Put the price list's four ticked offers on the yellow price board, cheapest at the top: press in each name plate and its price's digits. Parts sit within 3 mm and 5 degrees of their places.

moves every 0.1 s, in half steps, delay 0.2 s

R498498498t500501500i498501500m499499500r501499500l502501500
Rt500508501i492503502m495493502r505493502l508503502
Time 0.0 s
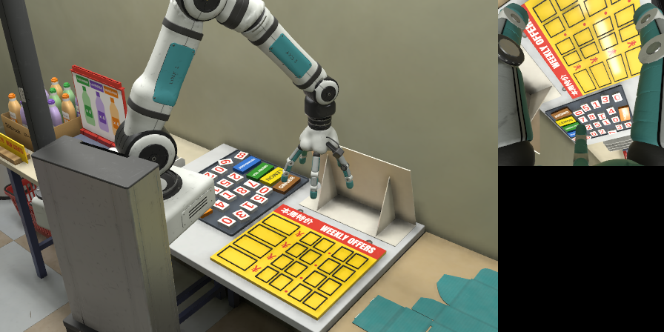C531 R538712593500600500414500552158t500410647i585472647m553573647r447573647l415472647e471579563

Rt500530507i481506505m484478506r516478506l526509506
Rt500536506i480506504m484478505r516478505l526508505
Rt500533504i482506503m484478504r516478504l526508504
Rt500520499i488504500m488483500r512483500l526508500
Rt500513497i490503499m491487498r509487498l526508498
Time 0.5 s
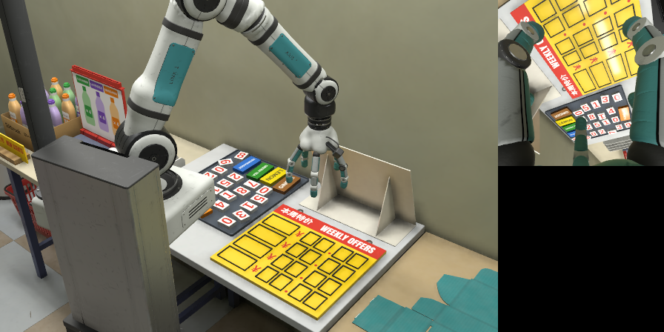C531 R538712594500600500414500552105t500445653i565479651m537551652r463551652l440481652e471579563

Rt500511496i492503498m493490497r507490497l525508496
Rt500511495i492503498m494492497r506492497l525508494
Ri492503497m494492496r506492496l524508491
Ri492502497l523508490
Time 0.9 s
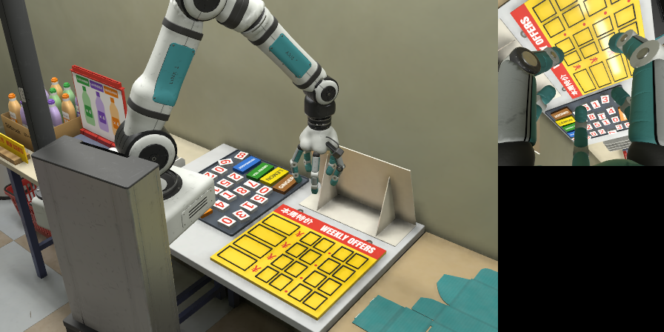C531 R538712594500600500414500552074t500459650i555482650m528538650r472538650l466489650e471579563

Rl521507488
Rl520507486
Rl519506484
Rl517506483
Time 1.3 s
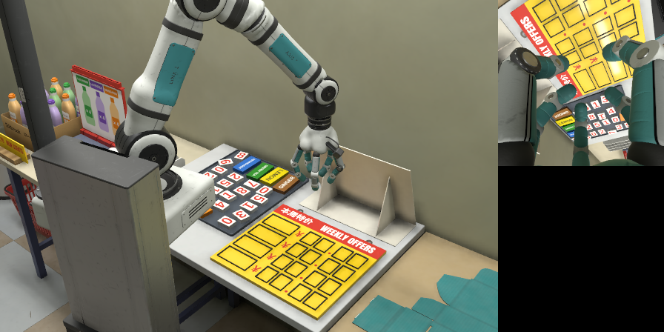C531 R538712594500600500414500552059t500465647i547484647m523531647r477531647l493498638e471579563

Rl515505482
R500498496l514504481
Rl510503482
Rl506502485
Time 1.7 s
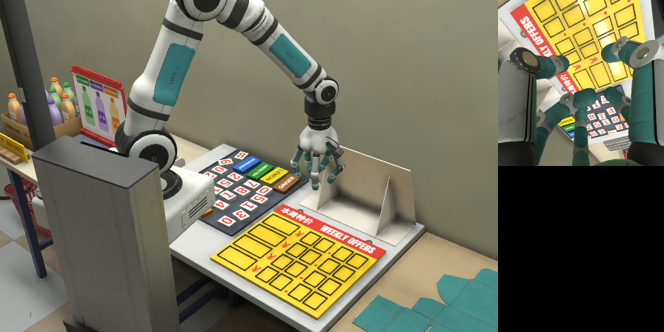C531 R538712593500600500414500552059t500465647i547484647m523531647r477531647l515505616e471579562

R498498498l503501488
Rl501500490
Rl500500491 B500501500
Rl499500494 B502508500
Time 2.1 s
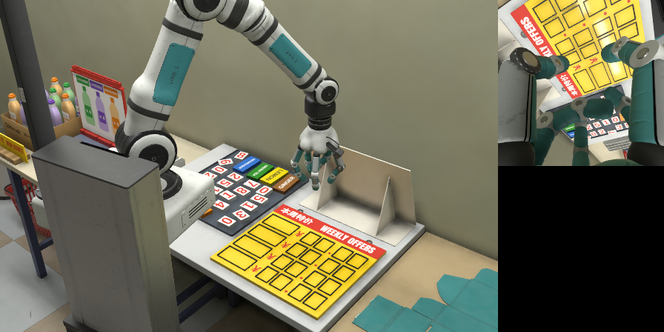C531 R538712593500600500414500552059t500465647i547484647m523531647r477531647l521507601e471579562

B504519500
B507533500
B509544500
B511553500
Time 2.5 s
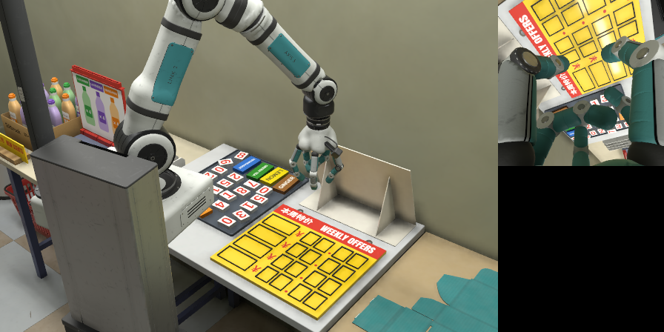C531 R535712596499600500414499552059t500465647i547484647m523531647r477531647l520507593e465579568

B512559500
B513563500
B513563500
B512559500
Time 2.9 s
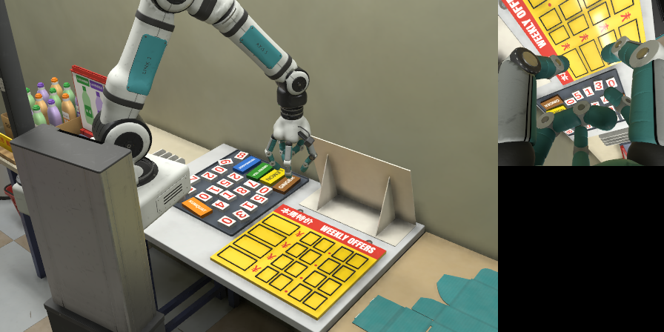C531 R517711613500600500414500552059t500465647i547484647m523531647r477531647l520507593e447579585

B511553501
B510545501
B507535500
B505523500
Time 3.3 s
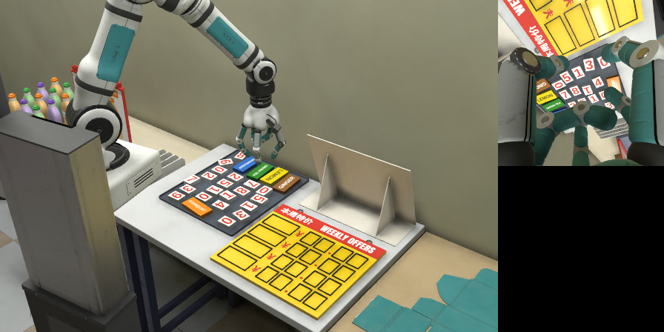C531 R496711632500600500414500551059t500465647i547484647m523531647r477531647l520507593e429579601

B502510500
hold
hold
hold
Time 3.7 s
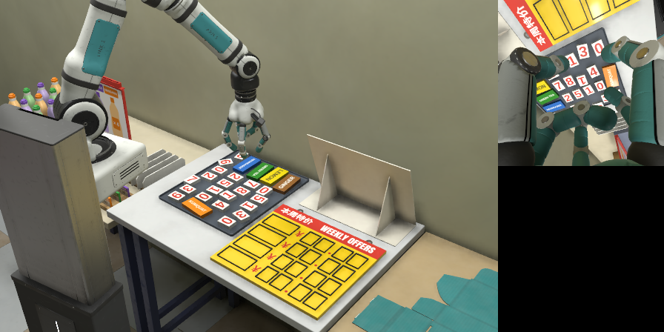C531 R492711636500600500414500551059t500465647i547484647m523531647r477531647l520507593e425579605

hold
hold
hold
hold
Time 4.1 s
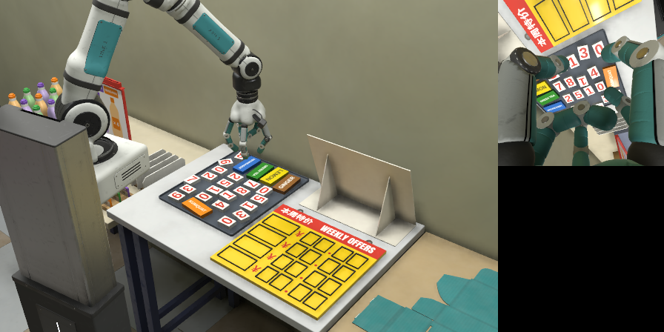C531 R492712636500600500414500551059t500465647i547484647m523531647r477531647l520507593e425579605

hold
Rt500502500i486505501
Ri490504503
Rt500502500i481507497
Ri477508492
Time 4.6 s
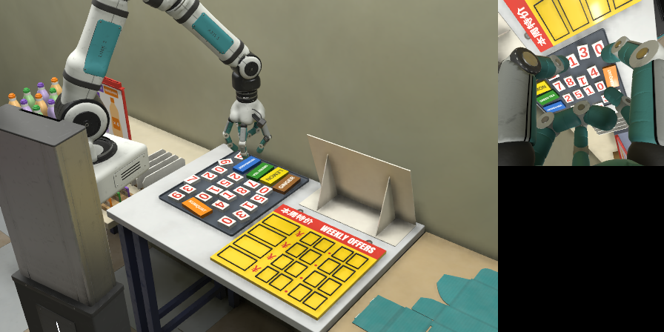C531 R492712636500600500414500551059t500466647i542486647m523531647r477531647l520507593e425579605

Ri477507491
Ri479507489
Ri480506487
Ri481506485
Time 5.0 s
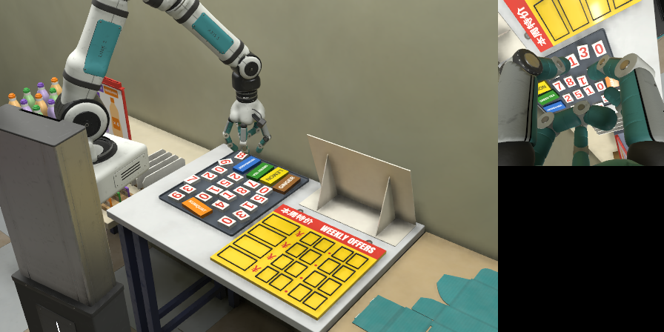C531 R492712636500600500414500551058t500467647i518494641m523531647r477531647l520507593e425579605

Ri484505487
Ri486505488
Ri487504489
Ri488504489
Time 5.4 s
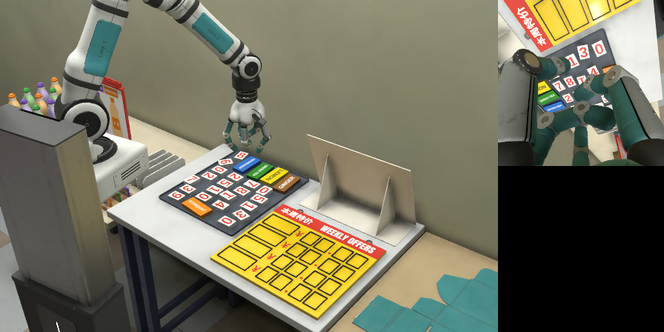C531 R492712636500600500414500551058t500467647i497501626m523531647r477531647l520507593e425579605

R500498502500504500500
R508498523500530500500
R517498544500560500500
R522500554500576500500
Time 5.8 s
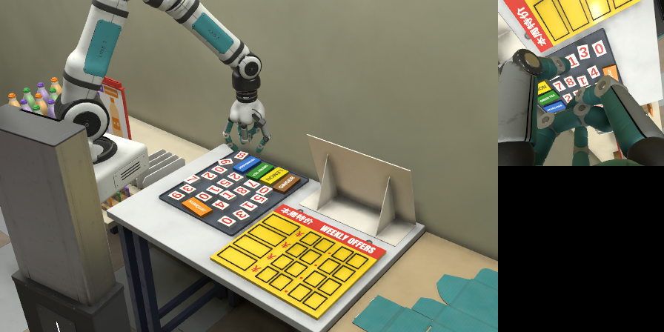C531 R493711637500600500416500555058t500467647i487504618m523531647r477531647l520507592e426580606

R520500552500580500500
R517498548500582500500
R517498544500584500500
R516498541500584500500
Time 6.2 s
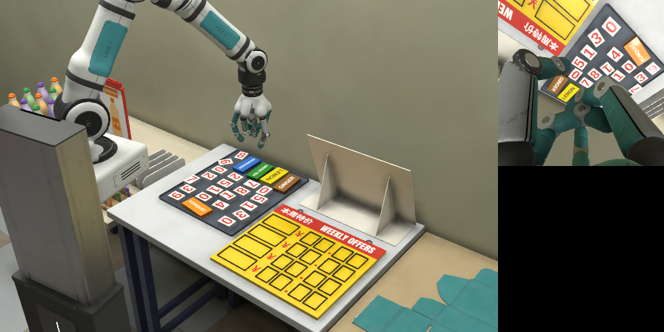C531 R498712649500600499465500594058t500467647i487504618m523531647r477531647l520507592e430583611

R516498541502582500500
R514498539502582500500
R514498539500584500500
R514498539500584500500
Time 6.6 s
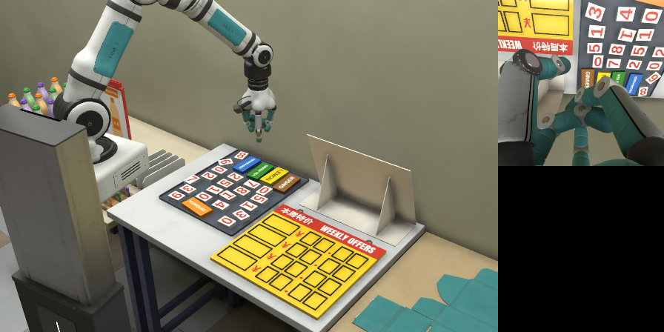C531 R501711657499600500518500598058t500467647i487504618m523531647r477531647l520507592e433586616

R516498539500582500500
R514498537500582500500
R514498537500584498500
R514498537500584498500
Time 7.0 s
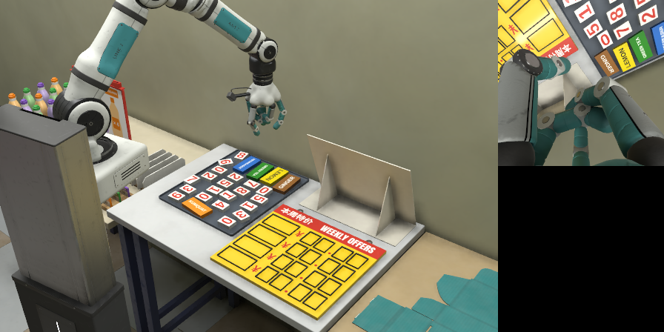C531 R505711666499600500571501570058t500467647i487504618m523531647r477531647l520507592e436590620

R514500539500582500500
R516500541500582500500
R516500541500584500500
R516502541500584500500
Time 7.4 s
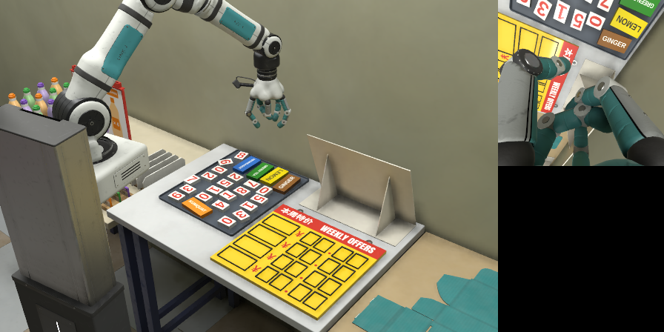C531 R508712675499600499599501516058t500467647i487504618m523531647r477531647l520507592e439595625

R517508543500582500500
R517520543500582500500
R514530539500580500500
R511538527500572498500
